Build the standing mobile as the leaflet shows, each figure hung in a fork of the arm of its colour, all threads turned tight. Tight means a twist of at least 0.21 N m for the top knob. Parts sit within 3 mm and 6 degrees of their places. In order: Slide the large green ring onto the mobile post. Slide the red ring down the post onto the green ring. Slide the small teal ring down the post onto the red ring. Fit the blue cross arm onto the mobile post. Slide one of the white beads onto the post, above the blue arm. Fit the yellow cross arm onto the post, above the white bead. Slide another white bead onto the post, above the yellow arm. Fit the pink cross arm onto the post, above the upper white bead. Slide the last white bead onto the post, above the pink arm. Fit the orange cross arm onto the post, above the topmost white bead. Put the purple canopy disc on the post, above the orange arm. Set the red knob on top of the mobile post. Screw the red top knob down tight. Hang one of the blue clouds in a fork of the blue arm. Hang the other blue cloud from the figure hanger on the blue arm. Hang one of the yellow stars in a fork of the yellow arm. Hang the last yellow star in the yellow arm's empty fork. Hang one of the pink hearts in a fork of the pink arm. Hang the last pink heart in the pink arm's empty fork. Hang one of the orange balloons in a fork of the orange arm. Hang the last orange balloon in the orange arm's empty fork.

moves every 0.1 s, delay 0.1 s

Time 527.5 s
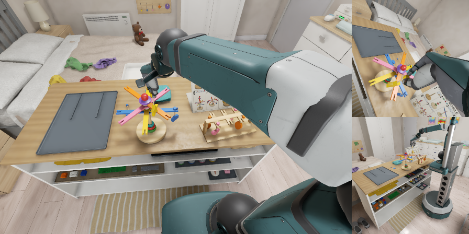C550 R480595353499600503445497583003t517535624i515561626m507544568e547535255 E494550

R500539488499499500500
R508539492500501501500
R512538495500503501500
R512538495
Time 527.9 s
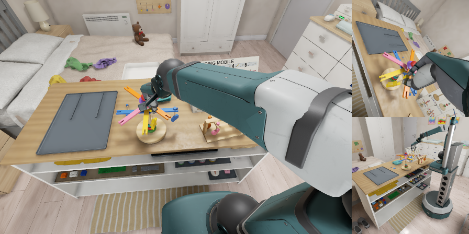C550 R480610348498600502444497583003t517535624i515561626m507544568e548535255 E495550

R509537492
R504535488500499500500t499504499
R499531484500497500500
R494527482500495500500
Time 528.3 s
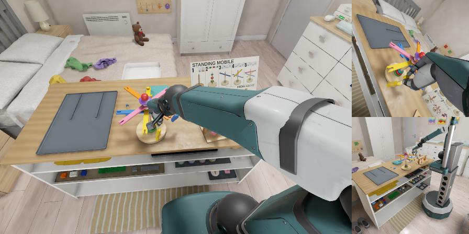C550 R483625345498600502444497583003t516535624i515561626m507544568e548535255 E495550

R492522483500495500500
R493518485500496500500
R496510491
R498504496
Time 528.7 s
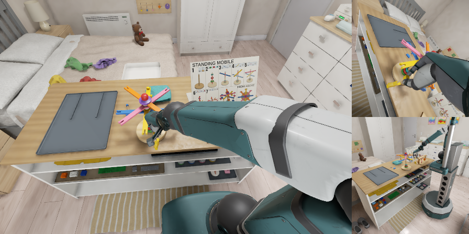C550 R481634338498600502439497579003t516535624i515561626m507544568e548535257 E494550

hold
hold
R490499499500497500500
R480499499500495500500
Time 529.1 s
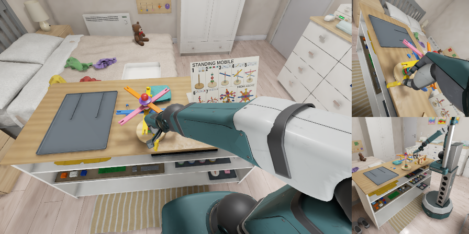C550 R480634338498600502439497579003t516535624i515561626m507544568e547535257 E495550

R473500501500494500500
R473500503499495500500
R482499507
R491499511500500500500
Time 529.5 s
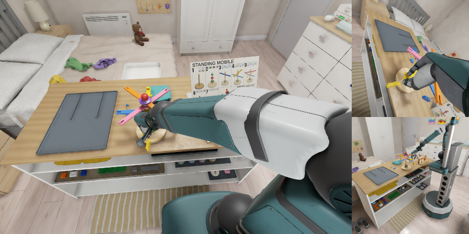C550 R470634339499600502433498574003t515535624i515561626m507544568e543534263 E494550

R498500513500502501500
R500501512500502501500
R500501511500502501500
R500501510
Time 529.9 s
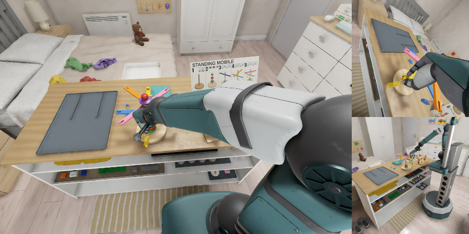C550 R469634343498600502435497576003t515535624i515561626m507544568e540534266 E495550

R501502506500501500500
R501503503
hold
R500502500
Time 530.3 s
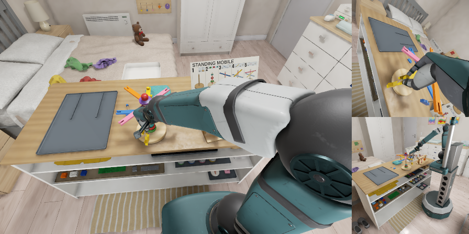C550 R469635346498600502436498577003t515535624i515561626m507544568e539535268 E494550

hold
hold
hold
Rt500502500i500498500
Rt501500500i500499500
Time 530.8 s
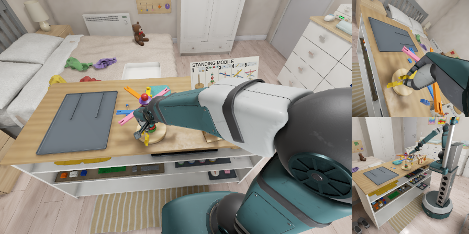C550 R469635346498600502436497577003t515535624i515561626m507544568e538535268 E494550

Rt500498500i500502500
Rt500495500i500504500
Rt500493500i500506500m500500502
Rt500492500i500504500m500499503
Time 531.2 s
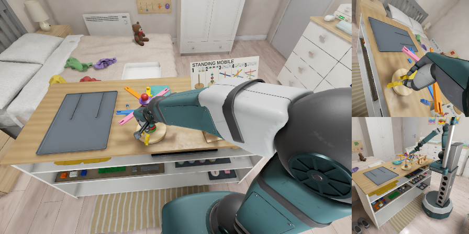C550 R469635346498600502436497577007t515532624i515564626m507544568e538535268 E495550

Rt500495500m500500505
Rt500499500m500499503
Rm500500502
Rm500501502
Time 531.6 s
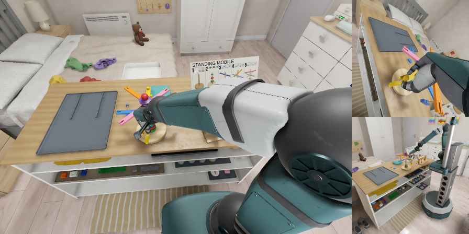C550 R469635346498600502436497577014t515526624i515567626m507543572e538535268 E495550

hold
hold
R501489500
R502477501
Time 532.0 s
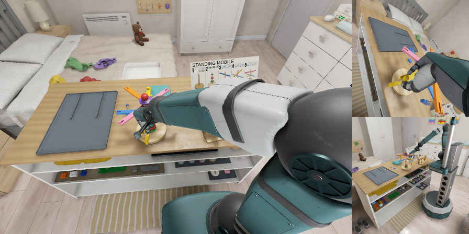C550 R469635346498600502436498577014t515527624i515567626m507544574e538535268 E494550

R510469505500503500500
R521469510500506500500
R533471518500510500500
R542476524500513500500
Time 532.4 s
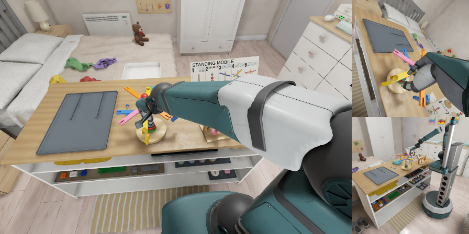C550 R474623348498600502440497580014t515527624i515567626m507544574e543534263 E495550

R548484528500515500500
R551493529500515499500
R551508525500514499500
R549524520500513499500
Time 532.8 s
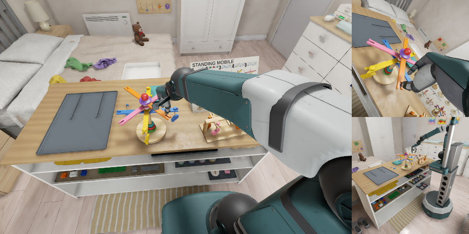C550 R493618359498600502458497591014t515527624i515567626m507544574e545535258 E495550

R543537513500511500500
R536542507500509500500
R527537502500506500500
R519526501501504499500
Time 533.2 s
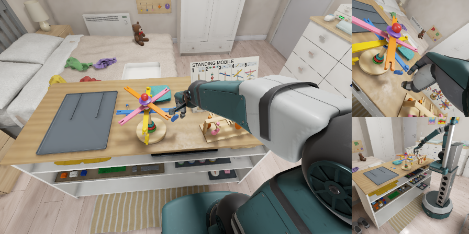C550 R508632363499600502472498596014t515527624i515567626m507544574e542534262 E495550

R511513501
R505505500500501500500
hold
hold
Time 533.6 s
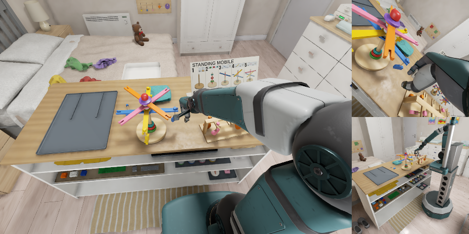C550 R511637363499600502474497597014t515527624i515567626m507544574e541534265 E494550

B499500500
B491500500
B479500500
B470500500
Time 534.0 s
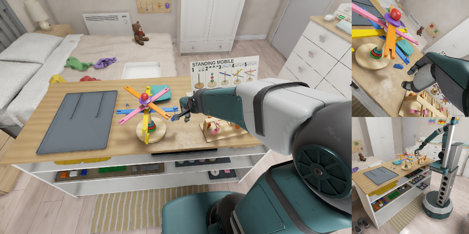C550 R511637363499600502474498597014t515527624i515567626m507544574e541534265 E495550

B473500500
hold
hold
hold
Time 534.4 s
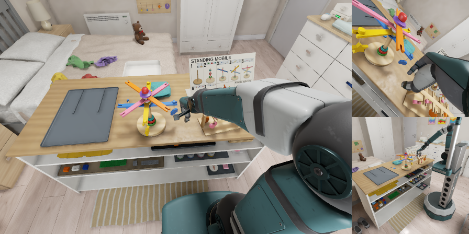C550 R511637363499600503474497597014t515527624i515567626m507544574e541534265 E494550

hold
hold
hold
R501501501
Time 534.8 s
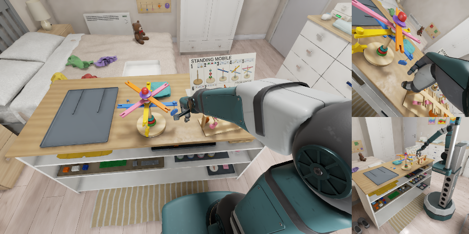C550 R511637363499600503474497597014t515527624i515567626m507544574e541534265 E494550

R509502503500503500500
R519505506500506500500
R530509511500509500500
R539511514500511500500
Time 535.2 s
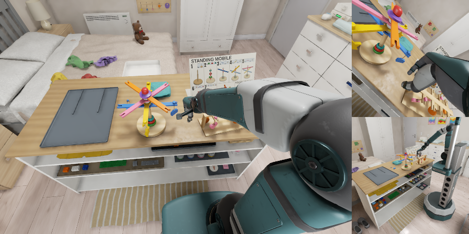C550 R516638365499600502480498598014t515527624i515567626m507544574e541534266 E494550

R545512516500512500500
R548513517500513499500
R549514517500512499500
R549513517501512499500
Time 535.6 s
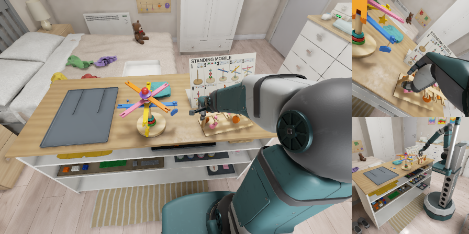C550 R533644371499600502497498600014t515527624i515567626m507544574e541535272 E495550

R548512516501512499500
R544511515500511500500
R535509511500508499500
R524506507500505499500
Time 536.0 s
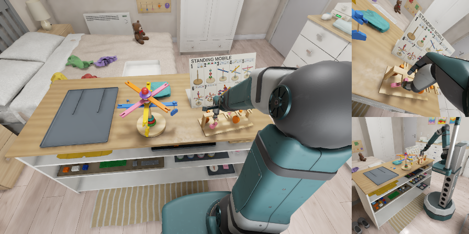C550 R550648377500600502512498599014t515527624i515567626m507544574e543536282 E495550

R514503503
hold
hold
hold
